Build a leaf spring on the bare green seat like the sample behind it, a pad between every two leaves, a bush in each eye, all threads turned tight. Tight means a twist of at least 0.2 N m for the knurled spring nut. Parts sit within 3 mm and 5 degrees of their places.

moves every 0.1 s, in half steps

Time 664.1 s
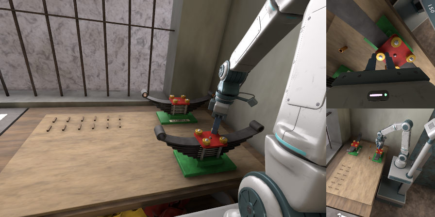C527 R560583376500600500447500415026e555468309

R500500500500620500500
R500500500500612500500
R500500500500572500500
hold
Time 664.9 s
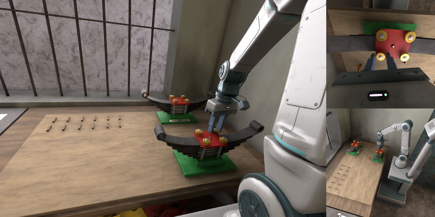C527 R560583376500600500409500459036e554468309

R500500500500412500500
R500500500500386500500
R500500500500382500500
R500500500500382500500
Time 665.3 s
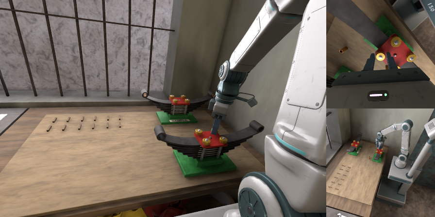C527 R560583376500600500463500407034e555468309

R500498500500380500500
R502498500500380500500
R500500500500380500500e512500499
R500500500500382500500
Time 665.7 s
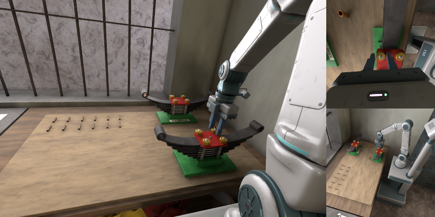C527 R560583376500600500545500411034e556468309

R500500500500382500500
R500500500500382500500
R500500500500380500500
R502500500500380500500
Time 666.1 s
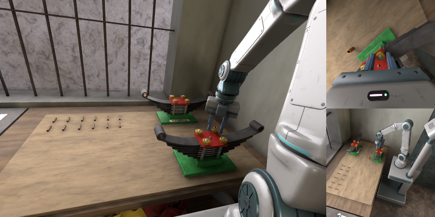C527 R560583376500600500597500474034e557468309

R500500500500382500500
R500500500500382500500
R500500500500380500500
R500500500500380500500
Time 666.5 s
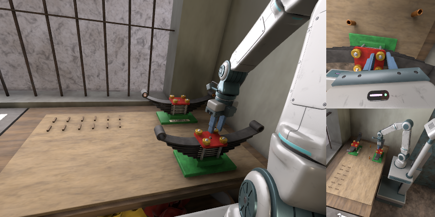C527 R560583376500600500584500554034e558468309

R500500500500382500500
R500500500500382500500
R500500500500382500500
R500500500500380500500
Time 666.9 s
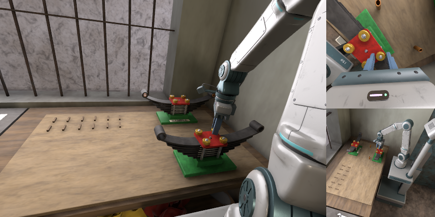C527 R560583376500600500516500599034e559468309

R500500500500388500500
R500500498500428500500
R500500498500472500482
R500500500
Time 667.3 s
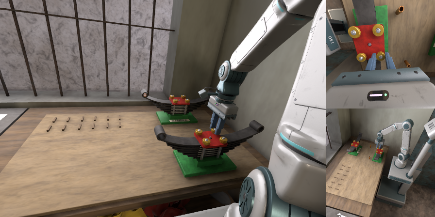C527 R560583376500600500474500597025e560468309

R500500500500502500500
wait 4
R500502500
hold
hold
R500502500500546500500
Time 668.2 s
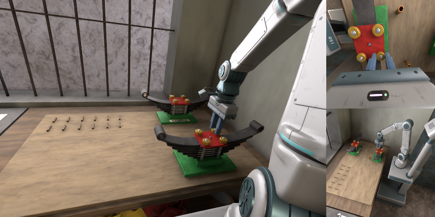C527 R560583376500600500475500597025e560468309

R500502500500594500500
R500502500500618500500
R500502500500620500500
R500502500500620500500
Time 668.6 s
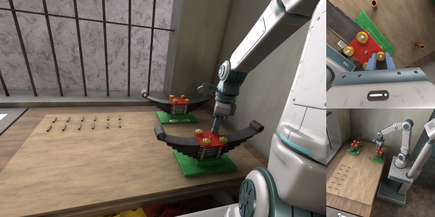C527 R560583376500600500545500589025e559468309

R500502500500620500500
R500502500500618500500
R500502500500618500500
R500502500500620500500
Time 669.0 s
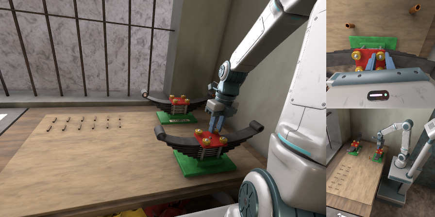C527 R560583376500600500596500527025e558468309

R500502500500620500500
R500502500500618500500
R500502500500618500500
R500502500500620500500
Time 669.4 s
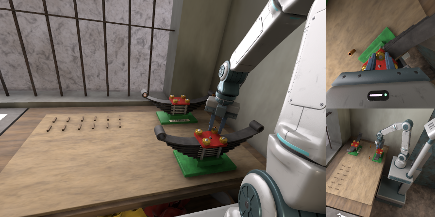C527 R560584376500600500585500447025e556468309

R500502500500616500500
R500502500498592500500
R500500500500460500500
hold
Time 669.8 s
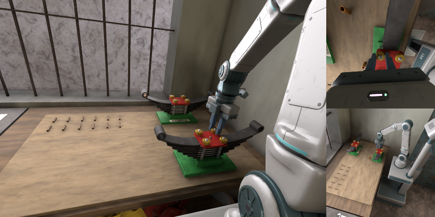C527 R560584376500600500554500416026e556468309

hold
hold
hold
R500500500500520500500
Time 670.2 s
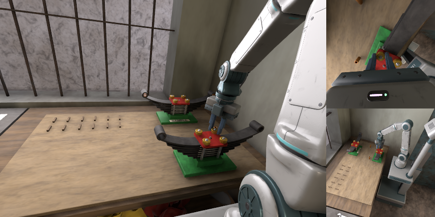C527 R560584376500600500570500429025e556468309

R500500500500546500500
R500500500500568500500
R500500500500578500500
R500500500500574500500
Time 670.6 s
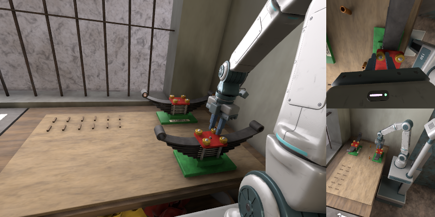C527 R560584376500600500538500407026e556468309

R500500500500562500500
R500500500500538500500
hold
hold
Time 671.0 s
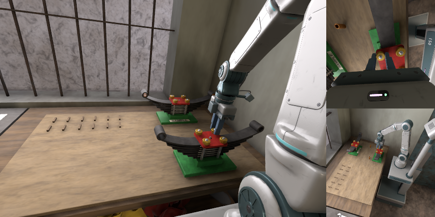C527 R560584376500600500511500401025e555468309

hold
R500500500500504500511
hold
hold
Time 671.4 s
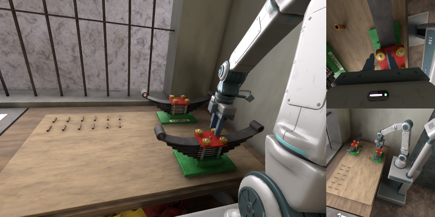C527 R560584376500600500509500400036e555468309

hold
R500490500
R502472500
R505450508500498496500
R509430519501496490500
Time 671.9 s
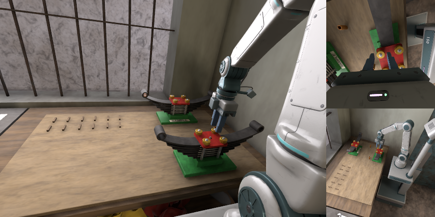C527 R560578377501600500509500400036e555467306

R515442535502494480500
R524480552504492472500
R529522563505490466500
R531546567507490464500
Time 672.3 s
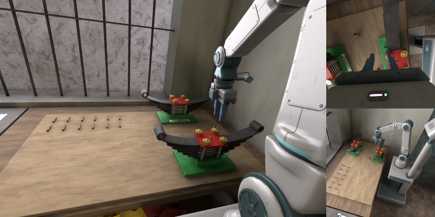C527 R565573386519598503514500401036e554468310

R531554567507490462494
R531558567509490463500
R531558567509490465500
R529558567509490465500
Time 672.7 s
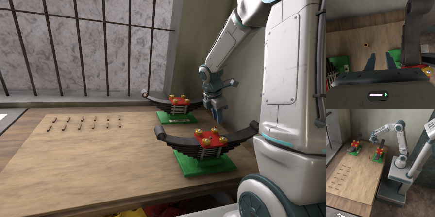C527 R571584399542590509521500402030e548474327

R529556565509490465500
R525554562511490467500
R524546554510492473500
R519536544508492477500
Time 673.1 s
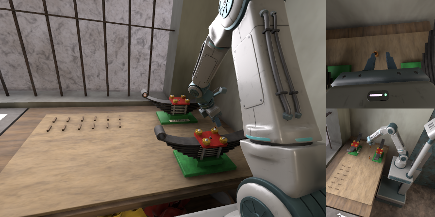C527 R577595412561578517527500404030e539484342

R515528533505494482500
R508518523505496488500
R507510513503498492500
hold
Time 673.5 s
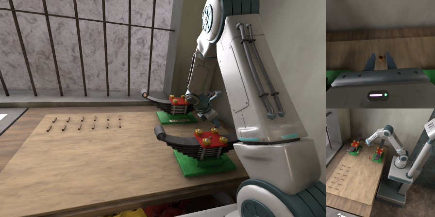C527 R579599417567571521530500405030e533490347

hold
hold
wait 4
R500510498
R498520498502502500500e501508510
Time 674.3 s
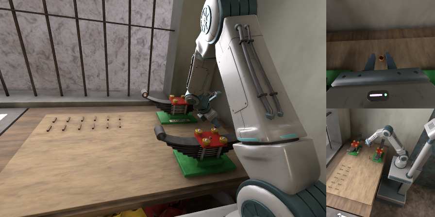C527 R579600417568571521530499405030e533491348

R498524498e499512512
R500522500e497512512
R500520500e493512509
R498518500e495510510
